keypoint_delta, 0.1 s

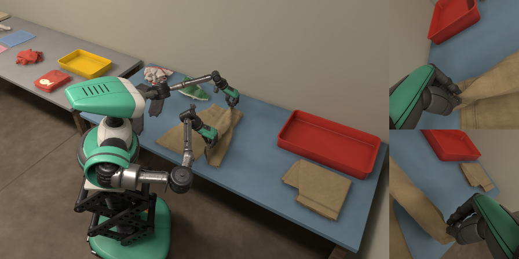R 45 1140 1112, 0 100 0, 100 0 -6, 0, tips 16 37 124, 21 51 126, 5 50 126, -12 47 122, -28 49 109. L 195 1204 1488, 0 100 1, -97 0 23, 0, tips 15 -37 124, 22 -51 126, 2 -49 126, -12 -47 122, -28 -49 109. Base. Camera 1296, -2 68 73, 100 3 0

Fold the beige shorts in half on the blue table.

R501500499500501501500501501t506542474i498474486m500486492r500501500l500501500 L501501500500500500500500500t506458475i496527486m504512493l500500500 B468522500
